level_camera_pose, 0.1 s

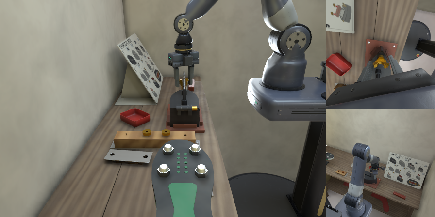R 72 293 917, 1 100 0, 93 -1 38, 47. Base. Camera 412, -1 40 92, 100 4 0
R518573479501600500593499538047 B500500500

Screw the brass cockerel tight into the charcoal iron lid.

R518573479501600500564500576047
